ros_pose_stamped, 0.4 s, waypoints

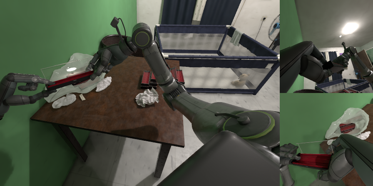R 594 -130 1092, -20 83 -52, 96 6 -27, 42, tips 18 15 148, 18 97 149, 7 52 89, -12 48 78, -25 47 71. L 588 12 1098, -1 -96 -28, -33 27 -90, 0, tips 19 -41 147, 20 -62 148, 7 -54 74, -12 -51 66, -26 -50 61. Camera 125 -48 1382, 61 -42 -67, -56 -83 0
right_pose: {position: {x: 0.5942, y: -0.1295, z: 1.0918}, orientation: {x: -0.645, y: -0.587, z: -0.238, w: 0.428}}
right_gripper: {position: 0.0417}
right_thumb: {thumb_x: 0.0182, thumb_y: 0.0151, thumb_z: 0.1480}
right_index: {index_x: 0.0179, index_y: 0.0972, index_z: 0.1491}
right_middle: {middle_x: 0.0074, middle_y: 0.0519, middle_z: 0.0888}
right_ring: {ring_x: -0.0120, ring_y: 0.0483, ring_z: 0.0782}
right_little: {little_x: -0.0251, little_y: 0.0466, little_z: 0.0705}
left_pose: {position: {x: 0.5883, y: 0.0115, z: 1.0981}, orientation: {x: 0.134, y: -0.790, z: 0.589, w: 0.105}}
left_gripper: {position: 0.0000}
left_thumb: {thumb_x: 0.0192, thumb_y: -0.0409, thumb_z: 0.1474}
left_index: {index_x: 0.0198, index_y: -0.0623, index_z: 0.1483}
left_middle: {middle_x: 0.0074, middle_y: -0.0536, middle_z: 0.0745}
left_ring: {ring_x: -0.0124, ring_y: -0.0511, ring_z: 0.0664}
left_little: {little_x: -0.0262, little_y: -0.0496, little_z: 0.0606}

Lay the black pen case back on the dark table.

right_pose: {position: {x: 0.5942, y: -0.1295, z: 1.0918}, orientation: {x: -0.645, y: -0.588, z: -0.237, w: 0.427}}
right_gripper: {position: 0.0349}
right_thumb: {thumb_x: 0.0176, thumb_y: 0.0226, thumb_z: 0.1475}
right_index: {index_x: 0.0183, index_y: 0.0894, index_z: 0.1486}
right_middle: {middle_x: 0.0072, middle_y: 0.0519, middle_z: 0.0883}
right_little: {little_x: -0.0255, little_y: 0.0465, little_z: 0.0700}
left_pose: {position: {x: 0.5883, y: 0.0113, z: 1.0983}, orientation: {x: 0.134, y: -0.790, z: 0.589, w: 0.105}}
left_gripper: {position: 0.0003}
left_thumb: {thumb_x: 0.0253, thumb_y: -0.0755, thumb_z: 0.1316}
left_index: {index_x: 0.0239, index_y: -0.0403, index_z: 0.1384}
left_middle: {middle_x: 0.0073, middle_y: -0.0533, middle_z: 0.0751}
left_ring: {ring_x: -0.0126, ring_y: -0.0515, ring_z: 0.0661}
left_little: {little_x: -0.0252, little_y: -0.0486, little_z: 0.0615}
